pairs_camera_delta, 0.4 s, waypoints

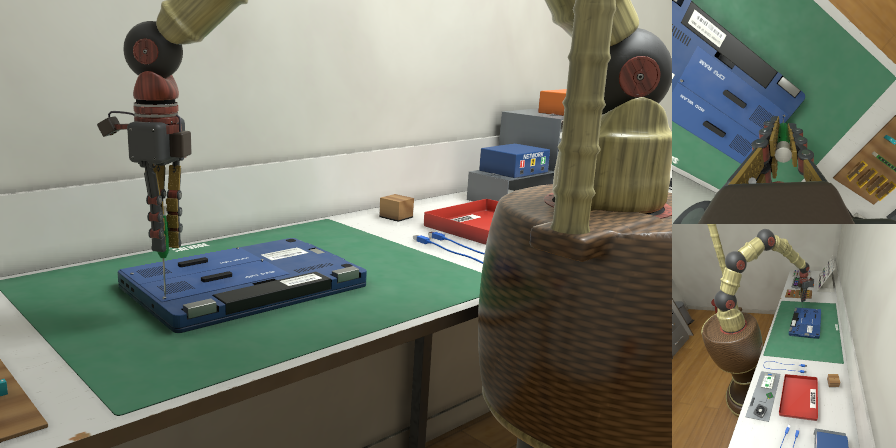R -266 20 1076, -2 96 26, -22 25 -94, 13. Base. Camera 448, 2 -96 -27

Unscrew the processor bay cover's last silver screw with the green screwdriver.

position x=-1 y=-2 z=-2 rotation rx=-0.6 ry=+45.8 rz=+12.7 grip=-13 | base forward=+0 left=+0 turn_left=+0.0
